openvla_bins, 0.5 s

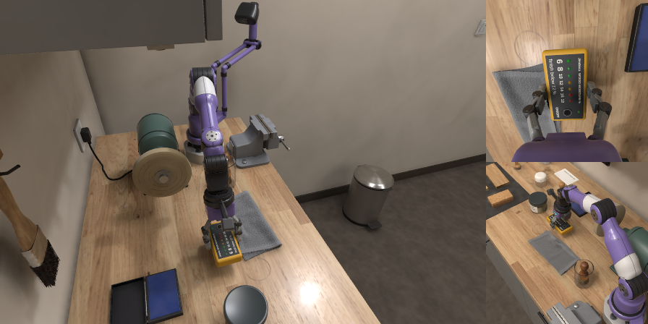R -48 192 691, 5 91 42, -95 17 -26, 61. Camera 618, 2 -80 -59

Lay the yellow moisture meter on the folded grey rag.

174 87 182 128 126 127 160
